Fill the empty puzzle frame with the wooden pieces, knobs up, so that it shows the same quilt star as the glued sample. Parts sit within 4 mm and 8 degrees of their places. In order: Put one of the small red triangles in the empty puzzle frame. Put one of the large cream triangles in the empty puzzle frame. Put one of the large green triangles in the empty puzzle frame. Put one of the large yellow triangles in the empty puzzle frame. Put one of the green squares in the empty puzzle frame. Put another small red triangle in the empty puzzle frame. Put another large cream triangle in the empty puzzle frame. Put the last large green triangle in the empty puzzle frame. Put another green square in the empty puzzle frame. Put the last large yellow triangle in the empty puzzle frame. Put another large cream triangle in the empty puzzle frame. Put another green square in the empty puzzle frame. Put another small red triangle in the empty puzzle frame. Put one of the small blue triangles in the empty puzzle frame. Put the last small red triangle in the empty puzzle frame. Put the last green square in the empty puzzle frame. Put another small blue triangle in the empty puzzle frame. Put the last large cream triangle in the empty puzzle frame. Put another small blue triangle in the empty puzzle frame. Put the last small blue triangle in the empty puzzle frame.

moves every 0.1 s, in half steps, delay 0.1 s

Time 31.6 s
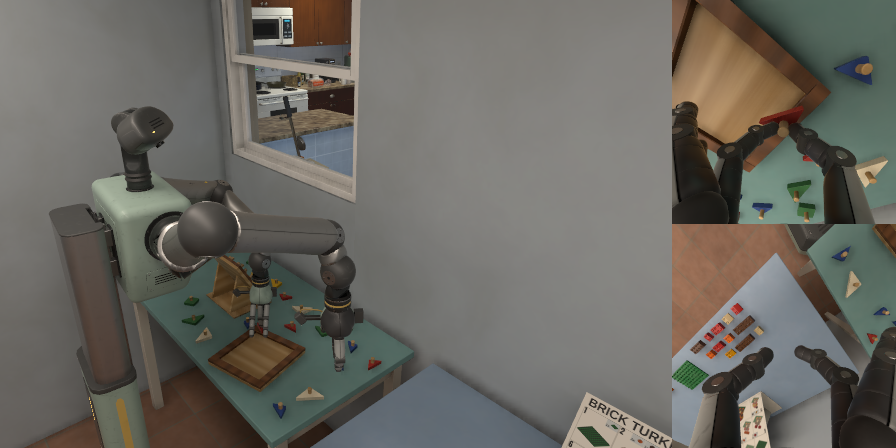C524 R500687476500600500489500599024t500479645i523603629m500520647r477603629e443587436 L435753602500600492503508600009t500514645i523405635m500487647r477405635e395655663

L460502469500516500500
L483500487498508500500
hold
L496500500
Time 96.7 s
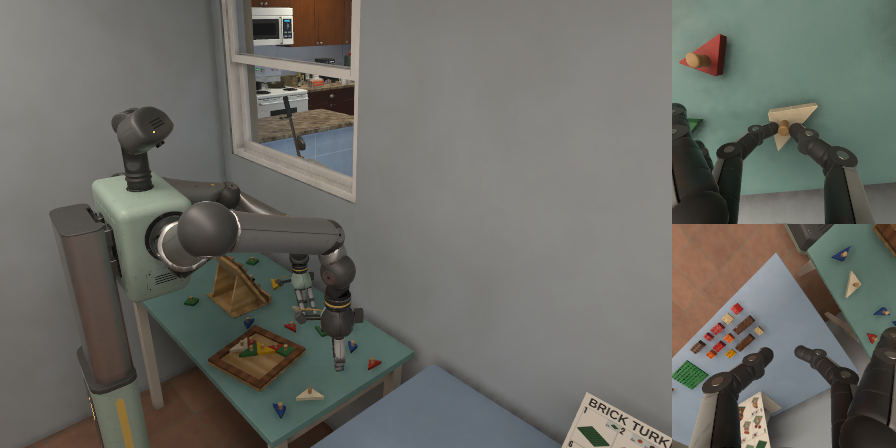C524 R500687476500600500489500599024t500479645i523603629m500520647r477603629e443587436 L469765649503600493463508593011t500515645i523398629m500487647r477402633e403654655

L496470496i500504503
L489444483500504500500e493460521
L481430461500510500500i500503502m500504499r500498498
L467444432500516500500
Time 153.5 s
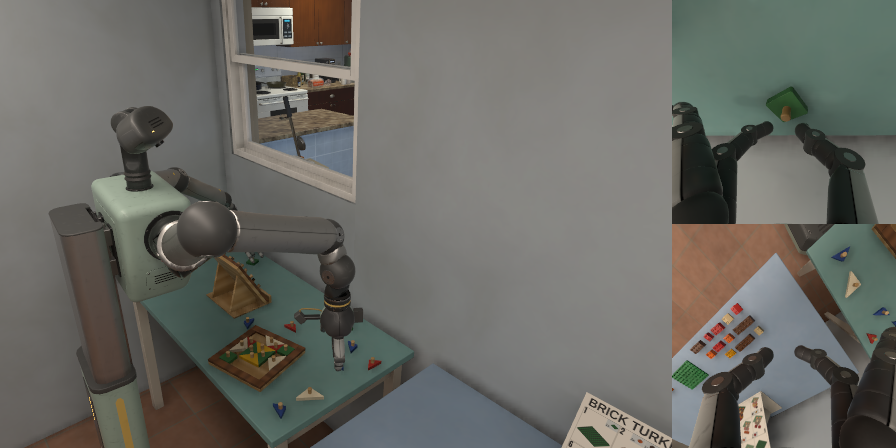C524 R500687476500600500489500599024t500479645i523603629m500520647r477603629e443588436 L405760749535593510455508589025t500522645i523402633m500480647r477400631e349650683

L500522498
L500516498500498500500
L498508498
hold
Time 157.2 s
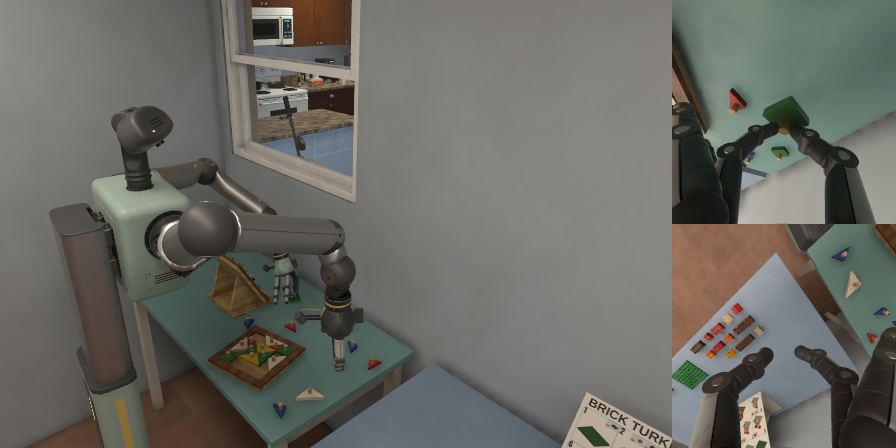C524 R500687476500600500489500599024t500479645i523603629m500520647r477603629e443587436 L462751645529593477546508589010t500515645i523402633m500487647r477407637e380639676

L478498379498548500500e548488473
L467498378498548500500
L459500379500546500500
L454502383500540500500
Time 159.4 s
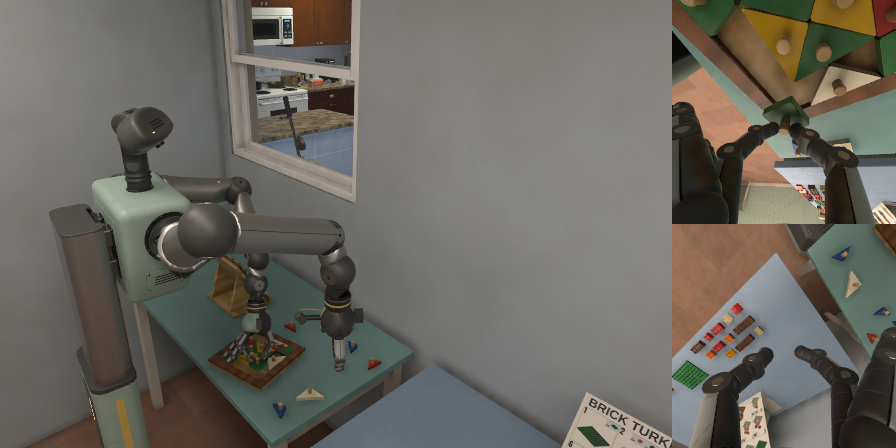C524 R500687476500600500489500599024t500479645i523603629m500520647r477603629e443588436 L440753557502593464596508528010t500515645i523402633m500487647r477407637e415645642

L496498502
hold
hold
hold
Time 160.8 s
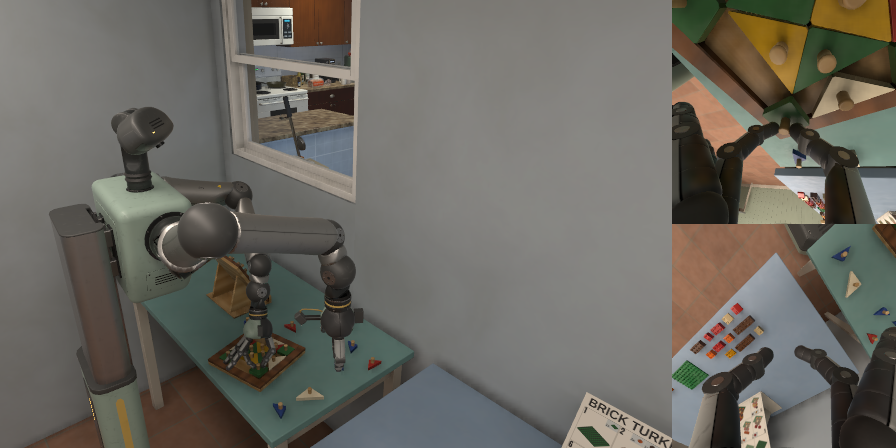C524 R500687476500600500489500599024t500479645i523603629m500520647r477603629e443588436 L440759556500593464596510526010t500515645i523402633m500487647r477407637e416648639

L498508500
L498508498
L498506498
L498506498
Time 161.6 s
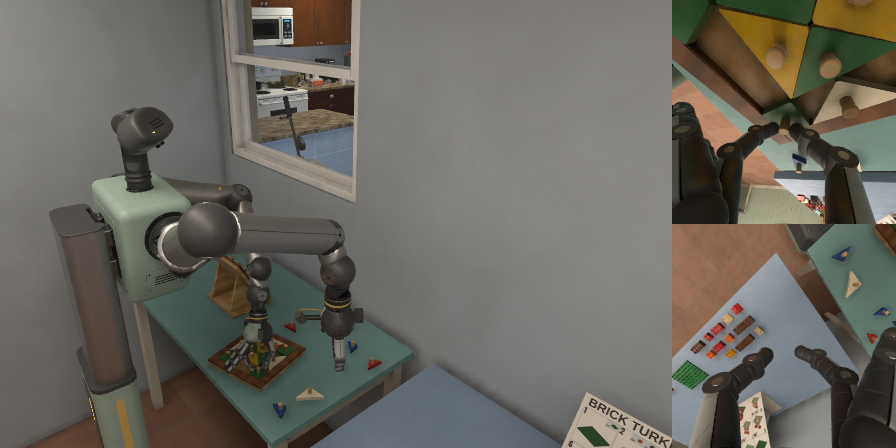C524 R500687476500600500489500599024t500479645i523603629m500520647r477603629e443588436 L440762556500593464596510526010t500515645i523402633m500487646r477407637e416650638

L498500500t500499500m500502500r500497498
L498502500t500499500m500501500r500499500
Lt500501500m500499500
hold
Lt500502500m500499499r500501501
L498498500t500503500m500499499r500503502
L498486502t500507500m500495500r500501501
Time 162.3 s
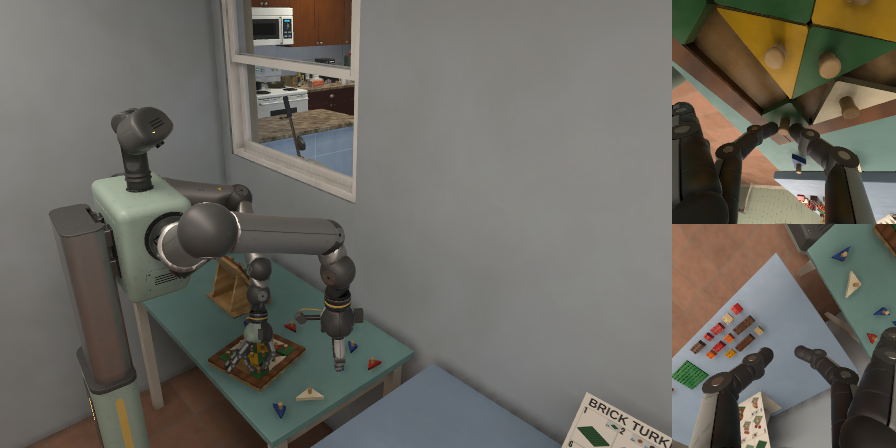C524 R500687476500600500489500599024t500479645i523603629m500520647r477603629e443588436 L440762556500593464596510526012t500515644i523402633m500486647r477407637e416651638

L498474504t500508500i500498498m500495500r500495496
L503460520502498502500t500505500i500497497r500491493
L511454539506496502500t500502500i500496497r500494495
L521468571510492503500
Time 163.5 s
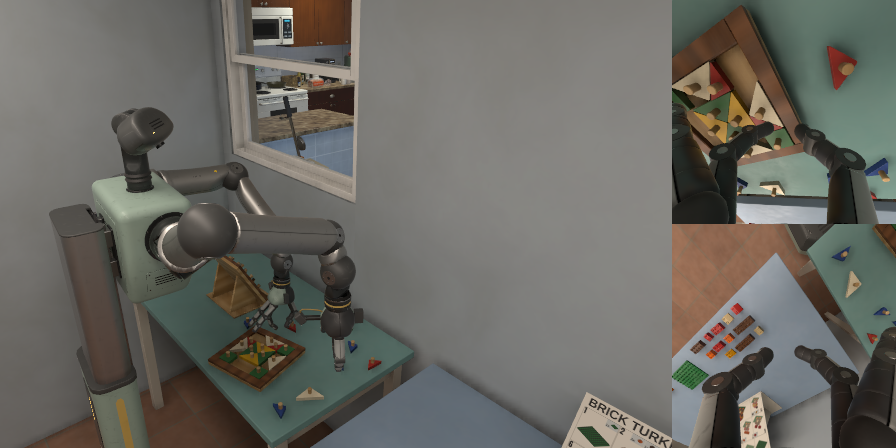C524 R500687476500600500489500599024t500479645i523603629m500520647r477603629e443588436 L455753604497599486589509544023t500521645i523398629m500481646r477398629e412634649

L524520581512492505500e502532494
L512524553508496503500e503526490
L506520526e503524492
L501512510502498500500e500520496
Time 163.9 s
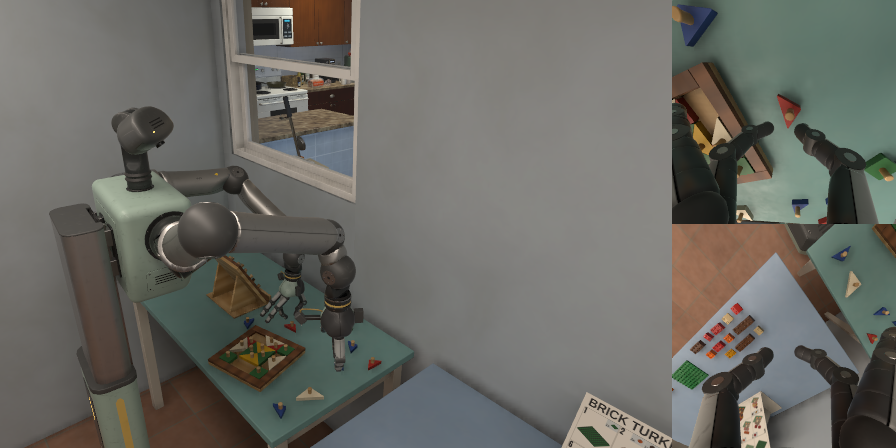C524 R500687476500600500489500599024t500479645i523603629m500520647r477603629e443588436 L461757621494600494586508550023t500521645i523398629m500481646r477398629e412638648

Le502508496
hold
hold
hold
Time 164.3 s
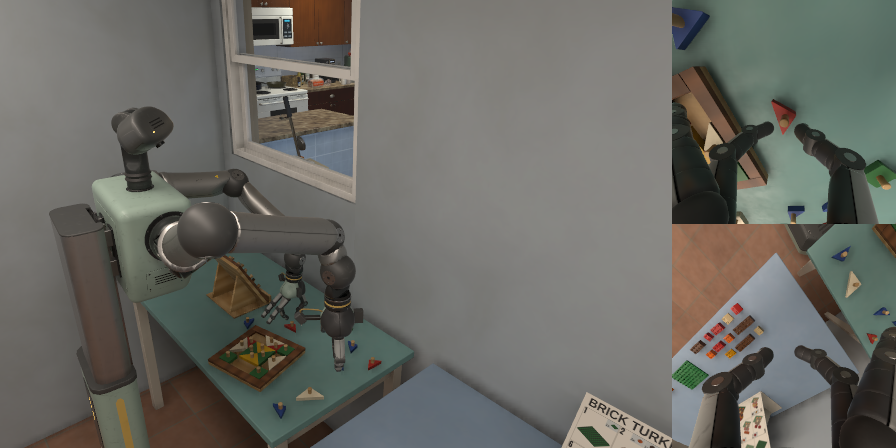C524 R500687476500600500489500599024t500479645i523603629m500520647r477603629e443588436 L462759623493600495585508551023t500521645i523398629m500481646r477398629e412640648

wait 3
L498500496
L500504494
L500512494
L498518496500498500500
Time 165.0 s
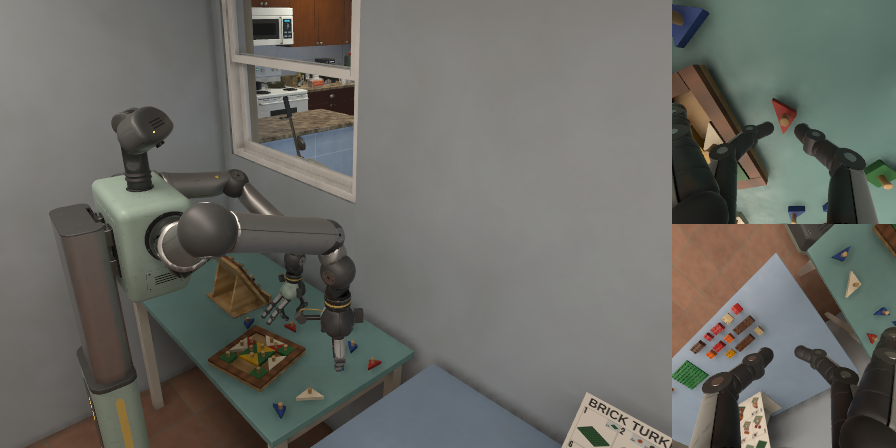C524 R500687476500600500489500599024t500479645i523603629m500520647r477603629e443588436 L462759622493600496585508551023t500521645i523398629m500481646r477398629e412640648

L498522498
L498520500
L496514500
L496508500
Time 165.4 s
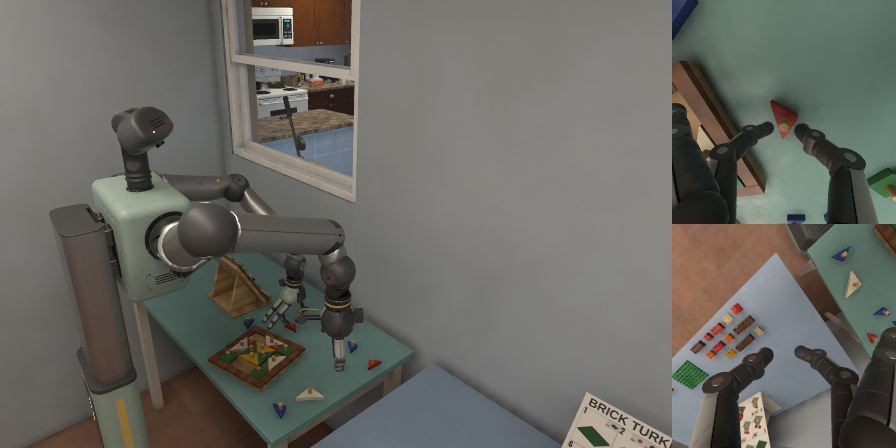C524 R500687476500600500489500599024t500479645i523603629m500520647r477603629e443588436 L462764622493600495585508552023t500521645i523398629m500481646r477398629e413644646

hold
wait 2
Lt500497500m500503500
Lt500496500m500504500
Lm500504500
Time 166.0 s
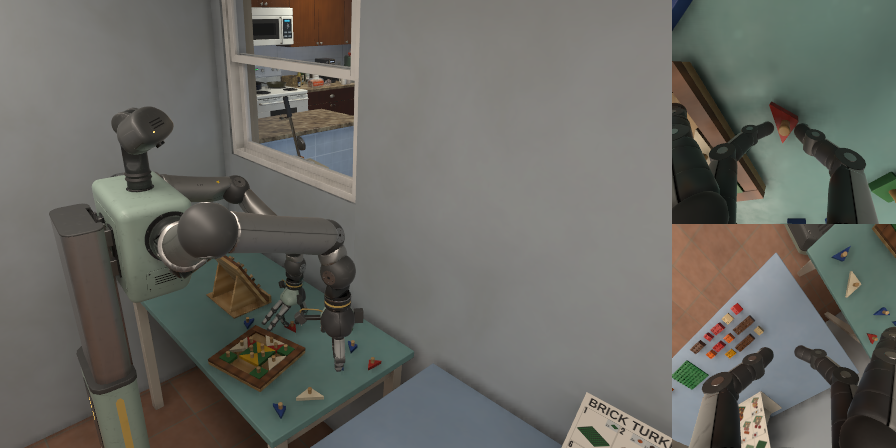C524 R500687476500600500489500599024t500479645i523603629m500520647r477603629e443588436 L462765622493600495585508552023t500521645i523398629m500481646r477398629e413645645

Lt500496500m500504500
Lt500496500m500504500
Lt500496500m500504500
Lt500496500m500504500
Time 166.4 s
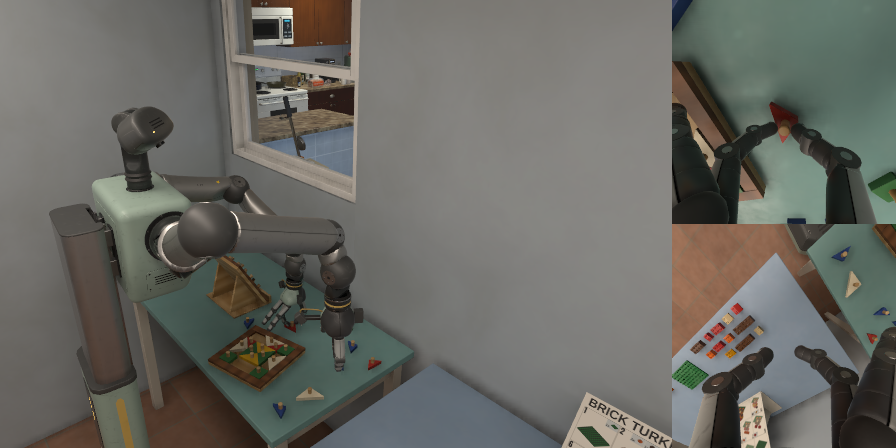C524 R500687476500600500489500599024t500479645i523603629m500520647r477603629e443588436 L462765622493600495585508552014t500517644i523398629m500485646r477398629e413645646

Lt500499500m500502499
Li500503502m500503498r500503503
Lt500498499i500505504m500505498
L498492500i500506505r500505504
L498482500t500497499m500504499r500505504
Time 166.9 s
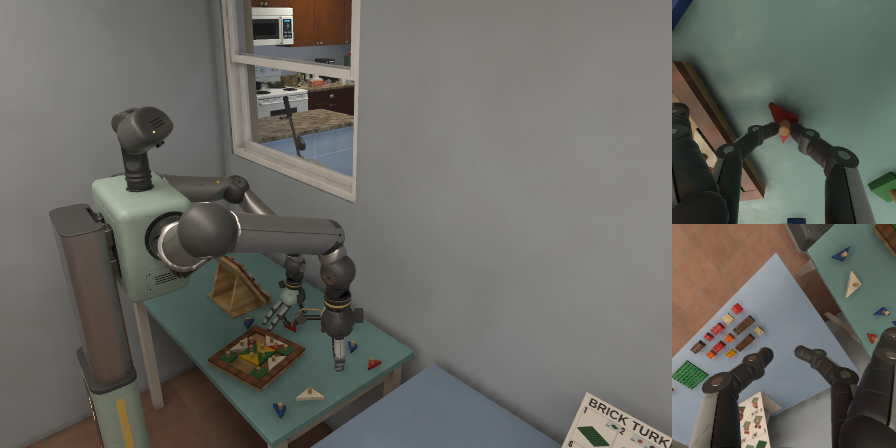C524 R500687476500600500489500599024t500479645i523603629m500520647r477603629e443588436 L462765622493600495585508552011t500515645i523400631m500487646r477399631e413645646

L494462494502498500500
L485440485500494500500i500502502r500503502
L470438468500484500500
L450454445500472500500
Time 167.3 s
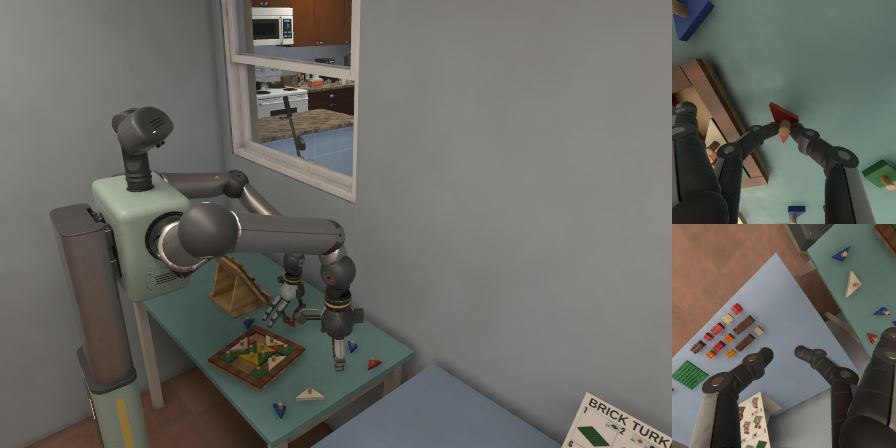C524 R500687476500600500489500599024t500479645i523603629m500520647r477603629e443588436 L461757620494600496584508554010t500515645i523404635m500488646r477404635e411639649

L435474424500464500500i500499499r500501501
L426490413500458500500e494514506
L421498405500454500500
L423498405500454500500i500501500m500503499
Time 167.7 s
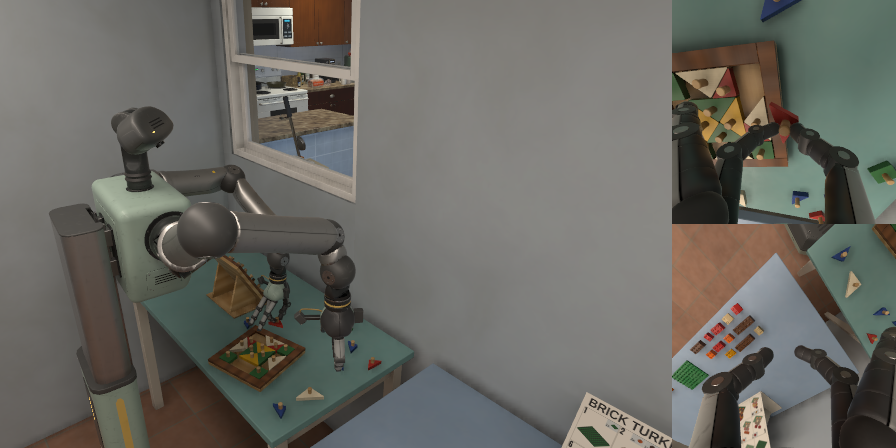C524 R500687476500600500489500599024t500479645i523603629m500520647r477603629e443588436 L448751605495600495567507574010t500515645i523404635m500488646r477406636e408638653

L421500405498454500500
L421502407498454500500e512538473
L428504415500458500500
L435508426500464502500
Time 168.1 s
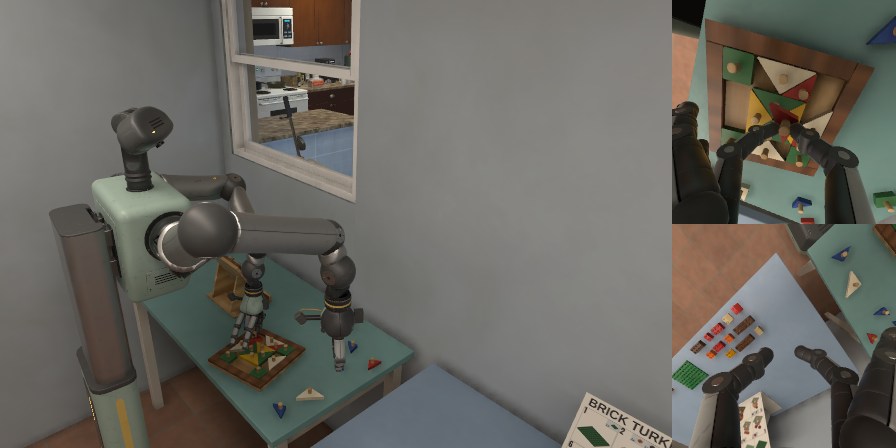C524 R500687476500600500489500599024t500479645i523603629m500520647r477603629e443588436 L431751584498600493537508592010t500515645i523406635m500488646r477406636e409646650

L452510445498474502500
L474508470500484500500
L487504489
hold
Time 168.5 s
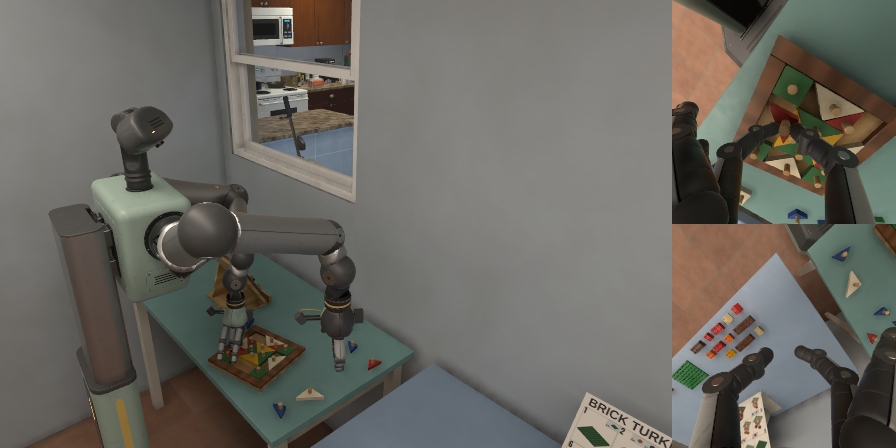C524 R500687476500600500489500599024t500479645i523603629m500520647r477603629e443588436 L421753572499600492518508598010t500515645i523405635m500488646r477406636e412653644

hold
L498498500
hold
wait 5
L498510502498500500500
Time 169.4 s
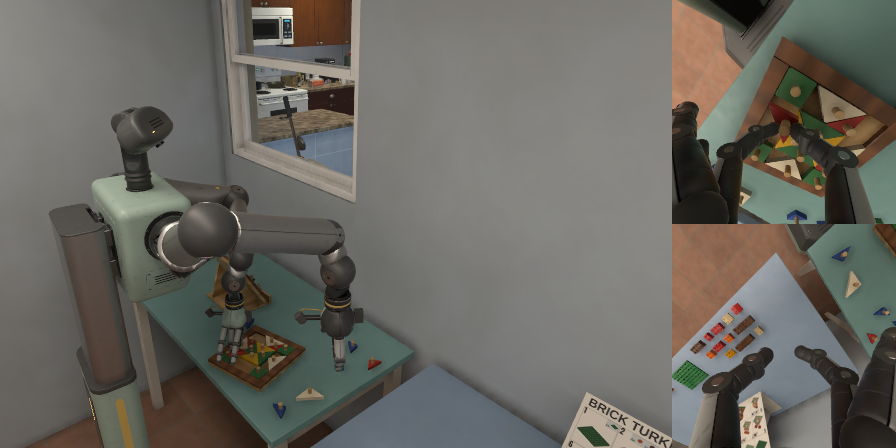C524 R500687476500600500489500599024t500479645i523603629m500520647r477603629e443588436 L421753571499600492517508598010t500515645i523405635m500488646r477406636e412653644

L500522504496502500500
L498526502
L498522500
L498514498
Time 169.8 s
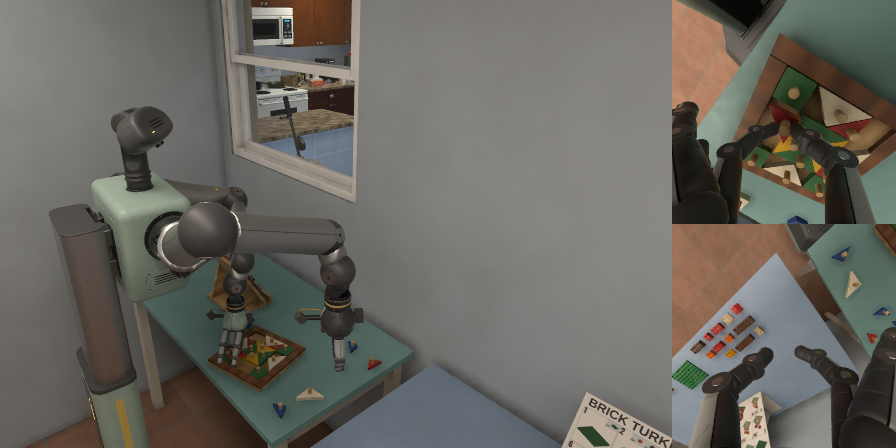C524 R500687476500600500489500599024t500479645i523603629m500520647r477603629e443588436 L421757572498600491518509598010t500515645i523405635m500488646r477406636e410656645

L498508500
L496506500
L496506500
L498508500
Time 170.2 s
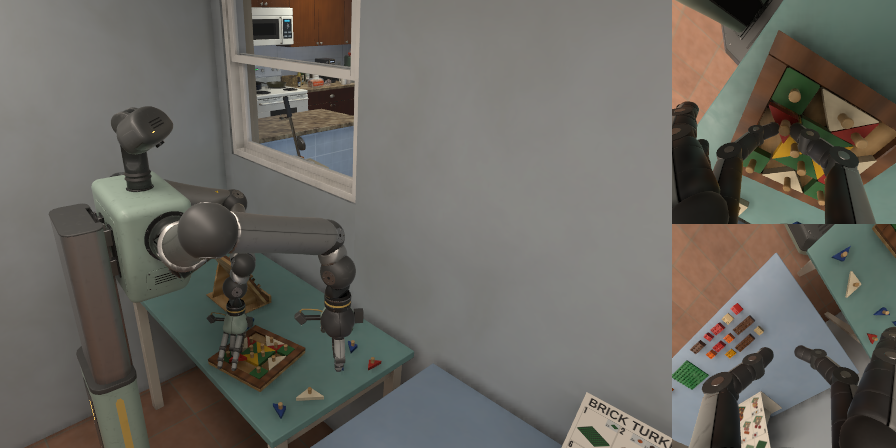C524 R500687476500600500489500599024t500479645i523603629m500520647r477603629e443588436 L421760571498600491518509598010t500515645i523405635m500488646r477406636e410658644

L498508502
L496508502
L496506502
hold
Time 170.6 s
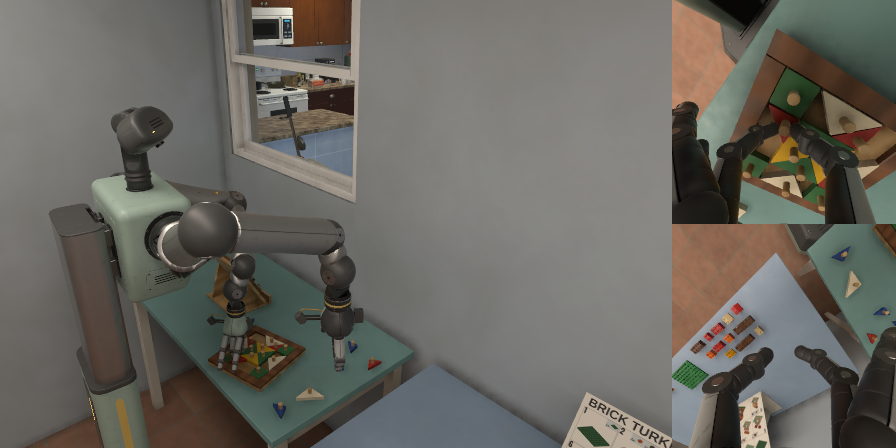C524 R500687476500600500489500599024t500479645i523603629m500520647r477603629e443588436 L421762572498600491518509598010t500515645i523405635m500488646r477406636e409659644

L498500500
L498500500
L498500500
hold
hold
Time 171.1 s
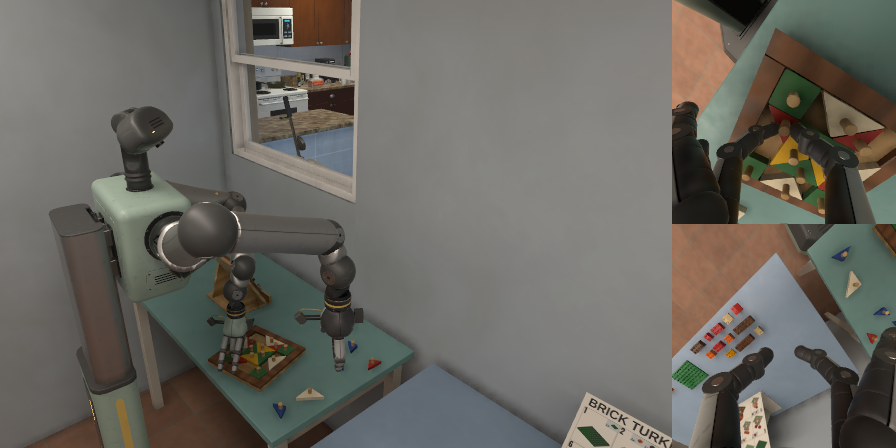C524 R500687476500600500489500599024t500479645i523603629m500520647r477603629e443588436 L421763572498600491518509598010t500515645i523405635m500488646r477406636e409659644

L498500500i500500501m500502500
Lt500499500i500500501m500501500
Lt500501500i500501500m500500499
Li500501500m500500499
Lt500502500i500502501m500499500
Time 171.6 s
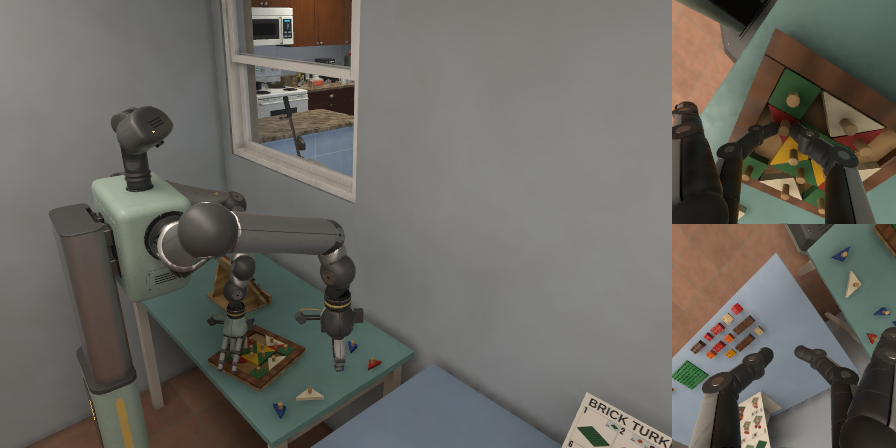C524 R500687476500600500489500599024t500479645i523603629m500520647r477603629e443588436 L421763572499600491518509598010t500515645i523404635m500487647r477406636e409659644

L498498500t500502500i500504502m500499500
L498490500t500505500i500496497m500496500
L496478502498502500500t500506500i500492493m500495500r500497498
L495454512500504500500i500485489m500495500r500494496e503464518
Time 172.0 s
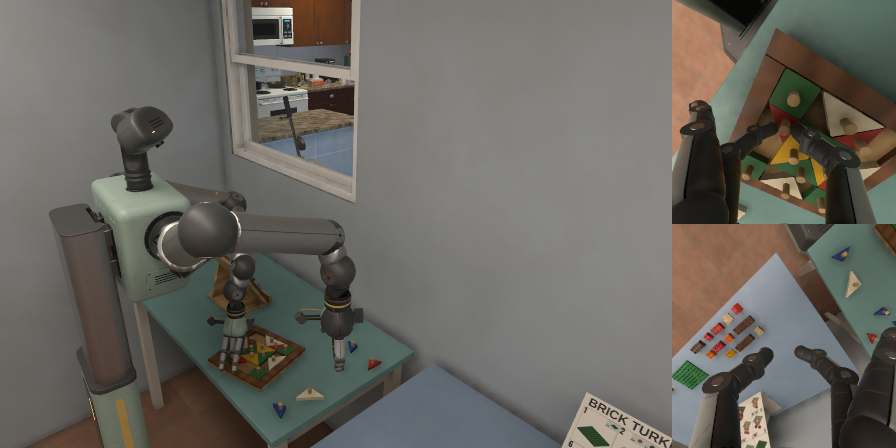C524 R500687476500600500489500599024t500479645i523603629m500520647r477603629e443588436 L421763572498600491518509598013t500517645i523413641m500486646r477406636e409659644

L494430526502508500500r500494495e502444528
L490418553502516500500t500501500r500495496e487430547
L483416577502524500500i500494494r500496497e468420564
L481416598504528500500
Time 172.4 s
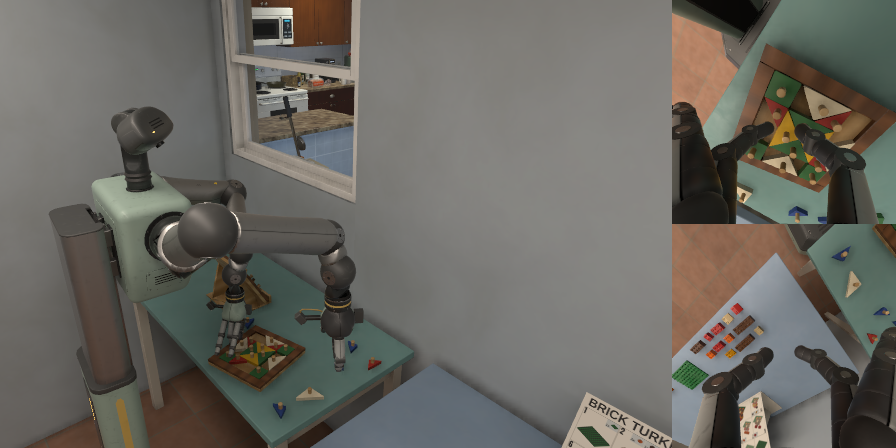C524 R500687476500600500489500599024t500479645i523603629m500520647r477603629e443588436 L420751576498600491523509597023t500522645i523402633m500481646r477401633e408648651

L484412609504530500500
L484414611504528500500
L484414611502526498500
L482414614504526500500i500496496
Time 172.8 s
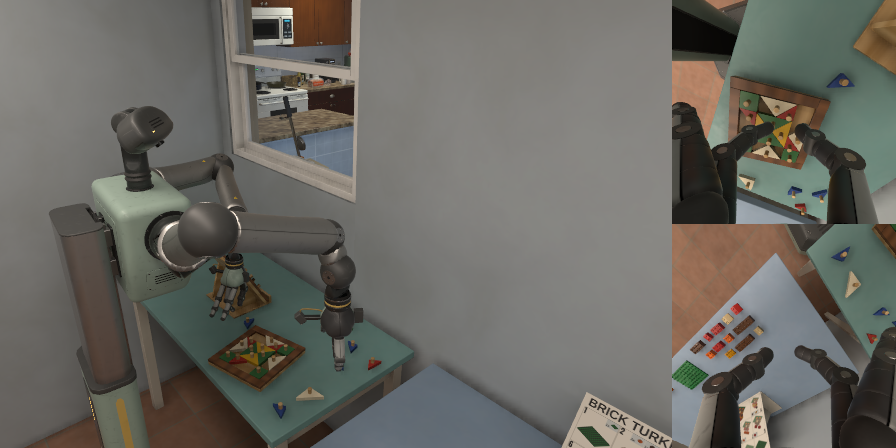C524 R500687476500600500489500599024t500479645i523603629m500520647r477603629e443588436 L416729601498600494545506589024t500522645i523401633m500481646r477399631e394629668

L482414612504526500500e395424543
L484414611504526498500e390410530
L482412612504526498500i500496496e389418518
L479414608504526500500e394428507
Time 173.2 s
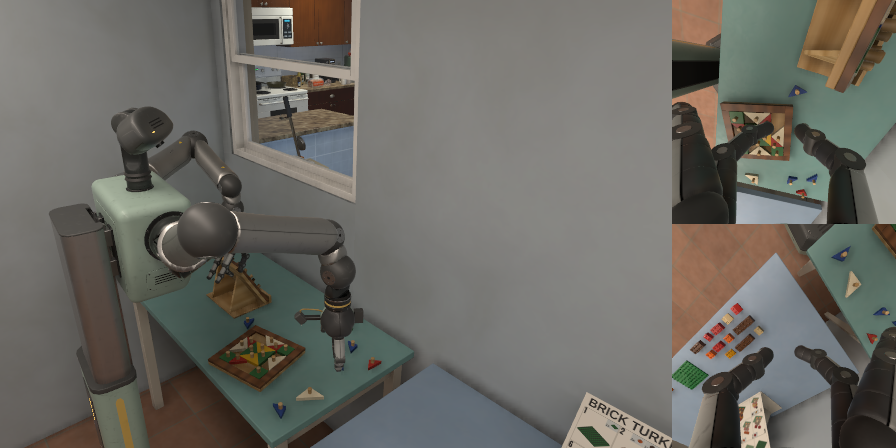C524 R500687476500600500489500599024t500479645i523603629m500520647r477603629e443588436 L413710626499600497562503578024t500522645i523402633m500481646r477399631e368611679

L479416606502526500500e400446501
L480424594502526498500i500496496e415456494
L481440573502522498500e437462488
L487464545502512500500
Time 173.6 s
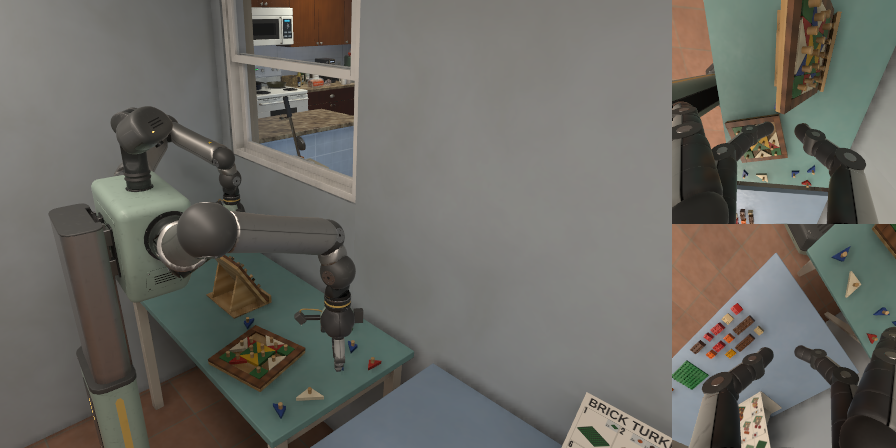C524 R500687476500600500489500599024t500479645i523603629m500520647r477603629e443588436 L409692649500600499577501564024t500522645i523402633m500481646r477399631e345599680

L493486521502506500500
L499496508i500496496
hold
Li500494494
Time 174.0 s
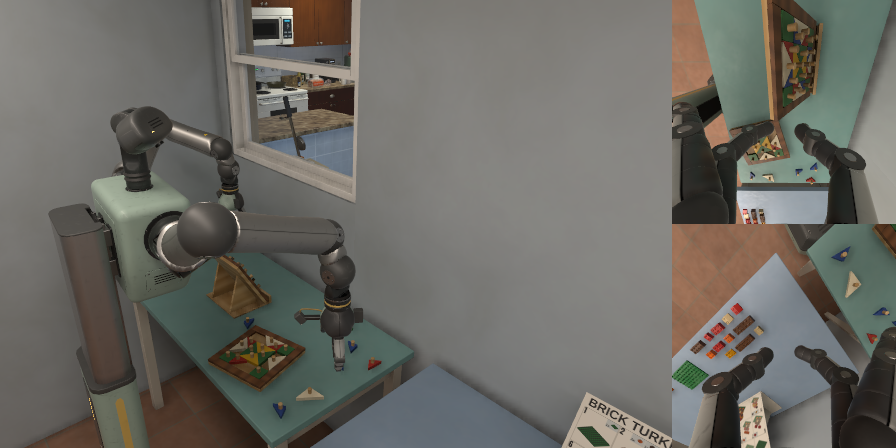C524 R500687476500600500489500599024t500479645i523603629m500520647r477603629e443588436 L408687655501600499581500559024t500522645i523402633m500481646r477399631e340596679

hold
hold
Li500496496
R498504502500502500500
R498512504502506500500
